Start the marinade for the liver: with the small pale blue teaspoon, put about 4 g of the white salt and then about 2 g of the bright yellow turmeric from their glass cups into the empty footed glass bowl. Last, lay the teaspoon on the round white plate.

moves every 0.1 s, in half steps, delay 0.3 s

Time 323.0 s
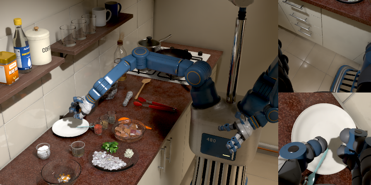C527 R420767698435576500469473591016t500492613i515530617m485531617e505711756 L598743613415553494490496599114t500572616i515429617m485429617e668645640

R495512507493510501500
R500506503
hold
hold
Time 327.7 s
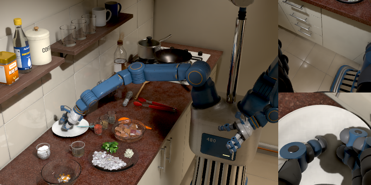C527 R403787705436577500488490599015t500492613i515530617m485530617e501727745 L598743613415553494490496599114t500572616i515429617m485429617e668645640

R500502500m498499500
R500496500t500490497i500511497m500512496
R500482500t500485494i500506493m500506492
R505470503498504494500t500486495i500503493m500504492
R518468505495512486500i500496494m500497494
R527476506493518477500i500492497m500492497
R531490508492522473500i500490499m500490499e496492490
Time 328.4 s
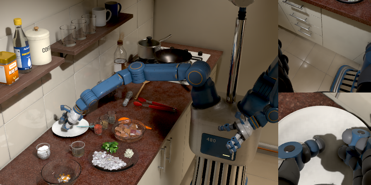C527 R403786705436577500488490599025t500487611i515535615m485534615e501726745 L598743613415553494490496599114t500572616i515429617m485429617e668645640

R532496509492524470500t500500499i500497499m500497499e494498484
R532502509492524470500t500504497i500498498m500498498
R534502508492524470500t500499500i500496500m500497500
R532502509492524470500m500496501
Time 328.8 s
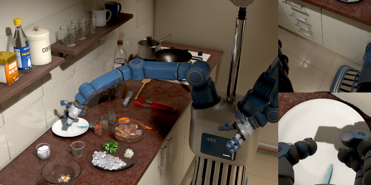C527 R408781706449586503499495600029t500478608i515529609m485529609e500722745 L598743613415553494490496599114t500572616i515429617m485429617e668645640

R532504509493524471500
R532504509493522471500i500496500m500496500
R528502507493520474500t500503499i500498499m500498499
R522502507494516481500t500499500i500498500m500498500
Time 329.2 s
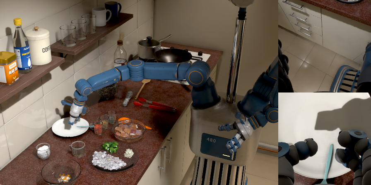C527 R415781708471595505517500599025t500478607i515526609m485526609e499722740 L598743613415553494490496599114t500572616i515429617m485429617e668645640

R514502504497510487500t500499500m500498500
hold
hold
hold
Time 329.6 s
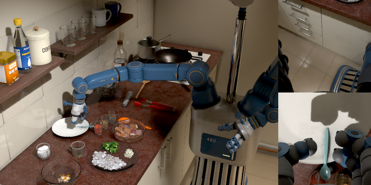C527 R421782709489599503531500595022t500478607i515523609m485523609e498722736 L598743613415553494490496599114t500572616i515429617m485429617e668645640

R503510500500498500500
R504522502499496498500
R504526502499494498500
R503524500
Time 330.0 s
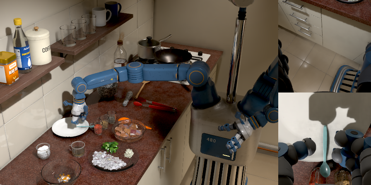C527 R421782710492600503533500595023t500477608i515522609m485522609e498722735 L598743613415553494490496599114t500572616i515429617m485429617e668645640

R502518499500498500500
R500514500
R500512500
R500510500
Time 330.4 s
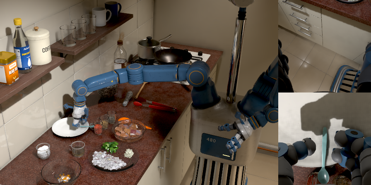C527 R422787710493600502530500596023t500477608i515522609m485521609e498725735 L598743613415553494490496599114t500572616i515429617m485429617e668645640

hold
R501506502
hold
hold
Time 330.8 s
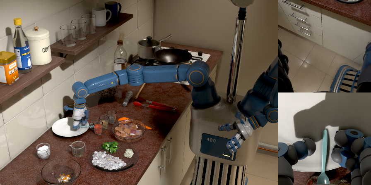C527 R422790710493600502529500596023t500477608i515522609m485521609e498726734 L598743613415553494490496599114t500572616i515429617m485429617e668645640

Rm500501501
hold
hold
Rm499502501
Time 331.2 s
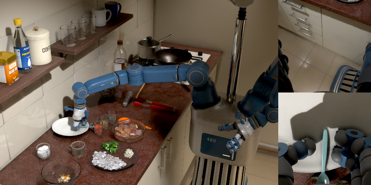C527 R422790710493600503529500596022t500477608i515522609m485521609e498726734 L598743613415553494490496599114t500572616i515429617m485429617e668645640

hold
hold
hold
hold
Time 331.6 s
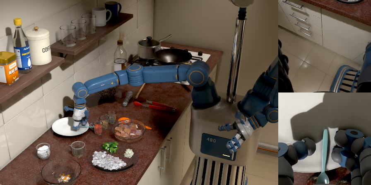C527 R422790710493600503529500596022t500477608i515522609m485521609e498726734 L598743613415553494490496599114t500572616i515429617m485429617e668645640

hold
hold
hold
hold
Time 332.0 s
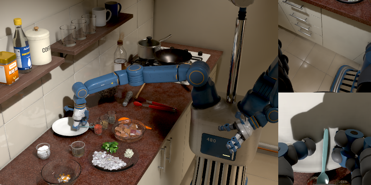C527 R422790710493600503529500596023t500477608i515522609m485521609e498726734 L598743613415553494490496599114t500572616i515429617m485429617e668645640

hold
hold
hold
hold
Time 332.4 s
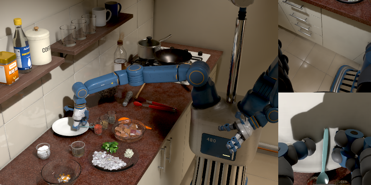C527 R422790710493600503529500596023t500477608i515522609m485521609e498726734 L598743613415553494490496599114t500572616i515429617m485429617e668645640

hold
hold
hold
Rm499501501
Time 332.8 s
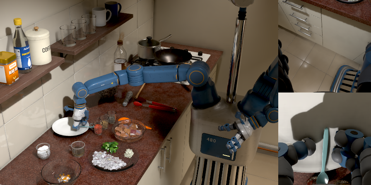C527 R422790710493600503529500596023t500477608i515522609m485521609e498726734 L598743613415553494490496599114t500572616i515429617m485429617e668645640

hold
hold
hold
hold
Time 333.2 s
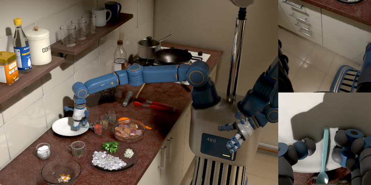C527 R422790710493600503529500596023t500477608i515522609m485521609e498726734 L598743613415553494490496599114t500572616i515429617m485429617e668645640

hold
hold
hold
hold
hold
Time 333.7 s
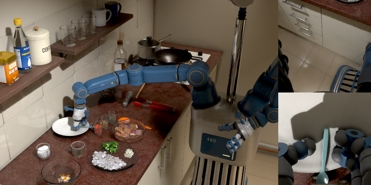C527 R422790710493600503529500596023t500477608i515522609m484521609e498726734 L598743613415553494490496599114t500572616i515429617m485429617e668645640

hold
Rm500501501
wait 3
Rt500501500i500499500m500500501
Rt500505500i500495500m500495500
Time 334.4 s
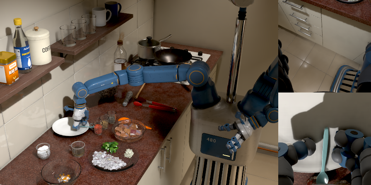C527 R422790710493600503529500596023t500477608i515522609m484522609e498726734 L598743613415553494490496599114t500572616i515429617m485429617e668645640

hold
Rt500505500i500495500m500495500
Rt500505500i500495500m500495500
Rt500505500i500495500m500495500
Rt500505500i500494501m500495502
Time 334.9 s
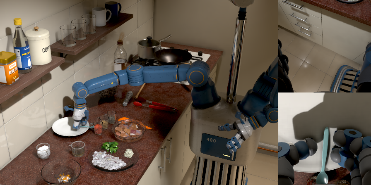C527 R422790710493600503529500596017t500479608i515519610m485519609e498726734 L598743613415553494490496599114t500572616i515429617m485429617e668645640

Rt500505500i500493502m499494503
Rt500505500i500493501m499494502
Rt500505500i500493500m499494500
Rt500501499i500499499m499499499
